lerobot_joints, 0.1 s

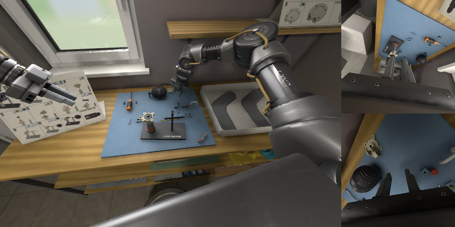R joints 104 22 -124 77 -53 6 13, 681 -228 909, 29 6 -96, -67 -70 -24, 35. L joints 121 51 -103 105 -62 39 69, 505 232 1127, 0 -56 -83, 100 0 0, 18. Torso joints 708. Base. Head -16 50. Camera 125 -22 1400, 62 -18 -76, -28 -96 0
{"right_j1.pos": 104.0, "right_j2.pos": 22.1, "right_j3.pos": -123.6, "right_j4.pos": 77.4, "right_j5.pos": -53.0, "right_j6.pos": 6.4, "right_j7.pos": 13.3, "right_grip.pos": 32, "left_j1.pos": 121.2, "left_j2.pos": 50.9, "left_j3.pos": -103.0, "left_j4.pos": 105.1, "left_j5.pos": -62.3, "left_j6.pos": 39.4, "left_j7.pos": 68.8, "left_grip.pos": 16, "t1.pos": 707.9, "forward.pos": 0.0, "left.pos": 0.0, "turn_left.pos": 0.0, "pan.pos": -16.0, "tilt.pos": 49.6}

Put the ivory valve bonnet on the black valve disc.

{"right_j1.pos": 102.6, "right_j2.pos": 15.1, "right_j3.pos": -127.3, "right_j4.pos": 67.5, "right_j5.pos": -52.4, "right_j6.pos": 7.1, "right_j7.pos": 4.3, "right_grip.pos": 32, "left_j1.pos": 121.2, "left_j2.pos": 50.9, "left_j3.pos": -103.0, "left_j4.pos": 105.1, "left_j5.pos": -62.3, "left_j6.pos": 39.4, "left_j7.pos": 68.8, "left_grip.pos": 16, "t1.pos": 707.9, "forward.pos": 0.0, "left.pos": 0.0, "turn_left.pos": 0.0, "pan.pos": -16.0, "tilt.pos": 49.6}
